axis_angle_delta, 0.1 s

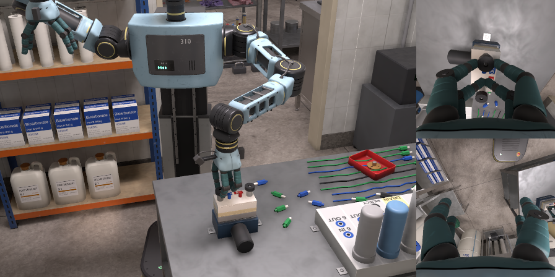R 363 -331 489, 0 0 -100, 0 100 0, 112, tips 19 -66 131, 19 66 131, -19 66 131, -19 -66 131. L 563 171 145, 0 0 -100, -94 -35 0, 21, tips 19 19 131, 19 -18 131, -19 -7 127, -19 5 127. Base. Camera 1599 171 908, -86 -4 -50, -3 100 -2

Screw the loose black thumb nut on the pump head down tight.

right position: 0.0 0.0 0.0; rotation: -0.26 -0.97 0.02 0.1; ring: 0.0 0.0 0.0
left position: 1.0 0.1 0.0; rotation: 0.01 0.00 -1.00 31.5; gripper: 0.7; thumb: 0.0 -1.4 -0.6; index: 0.0 2.4 -1.1; middle: 0.0 1.1 -0.6; ring: 0.0 -1.0 -0.6
